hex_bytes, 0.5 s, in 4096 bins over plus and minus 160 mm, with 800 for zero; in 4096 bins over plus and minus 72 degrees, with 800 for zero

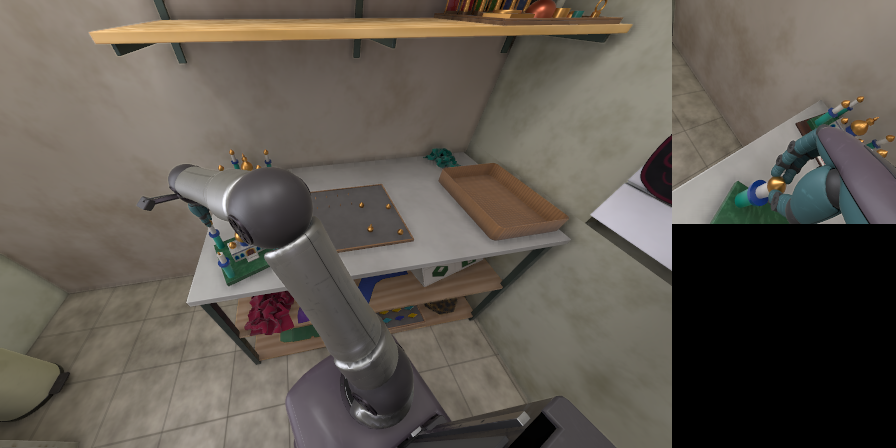R -409 496 512, -1 100 0, -57 -1 82, 12, tips 15 32 124, 24 58 125, 6 60 125, -10 43 56, -22 42 51. Base. Camera 1466, 0 71 71, 100 0 0

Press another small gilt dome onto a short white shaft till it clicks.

8047EF850800800800FEE800800800800800800800800800800800800800800800800800800
